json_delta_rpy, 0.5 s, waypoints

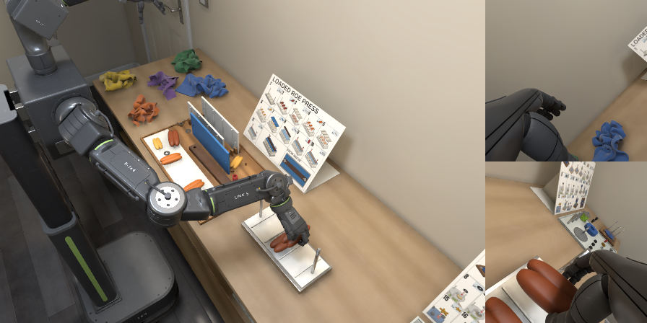R 482 -636 147, 1 2 -100, 21 -98 -2, 43, tips 13 11 104, 20 67 105, 6 67 105, -8 35 48, -18 34 44. L 511 344 453, 20 -2 -98, -98 9 -20, 81, tips 13 10 103, 18 -89 104, 3 -90 105, -11 -90 102, -24 -88 86. Base. Camera 11 -1053 1082, 39 58 -71, 83 -56 0

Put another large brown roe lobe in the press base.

{"right": {"position": {"x": 4.0, "y": -31.8, "z": -91.5}, "rotation": {"roll": -1.1, "pitch": 0.2, "yaw": -10.0}, "grip": 0.35, "thumb": {"thumb_x": 0.4, "thumb_y": 7.5, "thumb_z": -0.8}, "index": {"index_x": -0.1, "index_y": -3.0, "index_z": -0.5}, "middle": {"middle_x": -0.1, "middle_y": -4.2, "middle_z": -0.7}, "ring": {"ring_x": -0.1, "ring_y": 0.2, "ring_z": -0.3}, "little": {"little_x": 0.4, "little_y": 0.0, "little_z": 0.0}}, "left": {"position": {"x": 0.0, "y": 0.4, "z": -0.1}}, "base": {"forward": -0.1, "left": 0.0, "turn_left": 0.0}}
